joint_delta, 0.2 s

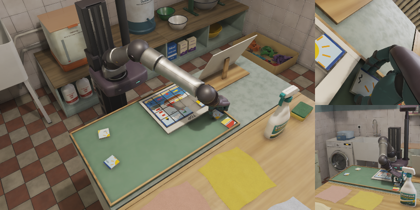R joints -2 56 21 51 22 72 -91, 638 239 28, -1 1 -100, -15 99 2, 45, tips 15 17 124, 24 77 126, 7 77 125, -10 40 61, -21 40 55. Torso joints 510. Base. Camera 1216 -446 950, -60 37 -70, 57 82 -5

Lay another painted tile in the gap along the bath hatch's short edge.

R494483485500514513506485t501517497i499491499m500491498r500500498l500500498 T501 B500500500
